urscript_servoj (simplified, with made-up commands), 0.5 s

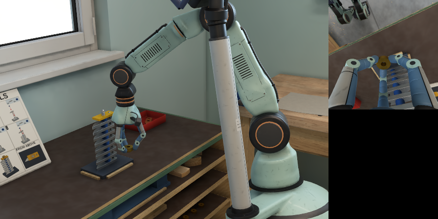R joints -39 11 108 -8 53 -7, 334 268 117, 0 0 -100, 64 77 0, 27, tips 0 -20 146, 19 11 146, -19 11 146. Torso joints 161. Base. Camera -809 1021 707, 74 -59 -32, -63 -77 -4
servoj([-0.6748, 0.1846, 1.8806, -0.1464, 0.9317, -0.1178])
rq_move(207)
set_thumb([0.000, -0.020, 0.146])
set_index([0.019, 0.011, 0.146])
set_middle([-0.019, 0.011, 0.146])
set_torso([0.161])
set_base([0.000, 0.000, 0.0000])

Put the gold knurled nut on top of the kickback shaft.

servoj([-0.6842, 0.1289, 1.7202, -0.1317, 1.1465, -1.0930])
rq_move(233)
set_thumb([0.000, -0.007, 0.141])
set_index([0.003, 0.001, 0.138])
set_middle([-0.003, 0.001, 0.137])
